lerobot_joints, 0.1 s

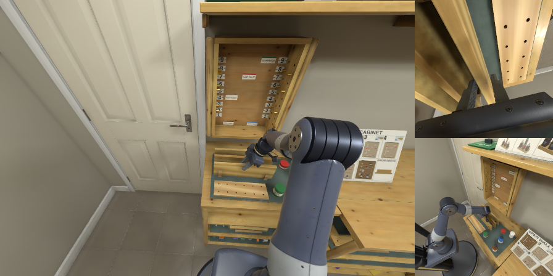R joints -2 43 81 -152 -64 66, 533 108 960, -8 41 -91, -98 -21 -1, 31. Torso joints 528. Base. Camera 23 176 1563, 73 20 -65, 26 -97 0
{"j1.pos": -1.8, "j2.pos": 42.5, "j3.pos": 80.5, "j4.pos": -152.4, "j5.pos": -63.8, "j6.pos": 65.8, "grip.pos": 28, "t1.pos": 528.3, "forward.pos": 0.0, "left.pos": 0.0, "turn_left.pos": 0.0}

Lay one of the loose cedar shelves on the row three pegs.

{"j1.pos": -1.7, "j2.pos": 44.4, "j3.pos": 81.5, "j4.pos": -151.7, "j5.pos": -61.2, "j6.pos": 64.4, "grip.pos": 28, "t1.pos": 528.3, "forward.pos": 0.0, "left.pos": 0.0, "turn_left.pos": 0.0}
